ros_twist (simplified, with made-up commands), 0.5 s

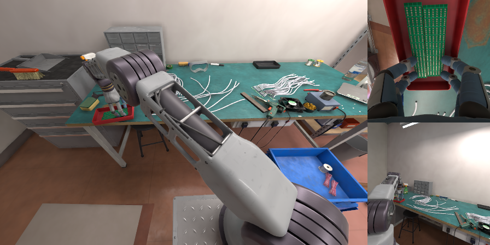R 865 528 779, 1 -4 -100, 98 20 0, 48, tips 18 -31 146, 18 33 146, -18 34 146, -18 -33 146. Base. Camera 321 186 1272, 66 -3 -75, -5 -100 0

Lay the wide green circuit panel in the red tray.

twist: {linear: {x: 0.000, y: 0.000, z: -0.011}, angular: {x: 0.00, y: 0.00, z: 0.00}}
gripper: {position: 0.033}
thumb: {thumb_x: 0.000, thumb_y: 0.000, thumb_z: 0.000}
index: {index_x: 0.000, index_y: 0.000, index_z: 0.000}
middle: {middle_x: 0.000, middle_y: 0.000, middle_z: 0.000}
ring: {ring_x: 0.000, ring_y: -0.002, ring_z: 0.001}
cmd_vel: {linear: {x: 0.000, y: 0.000}, angular: {z: 0.000}}
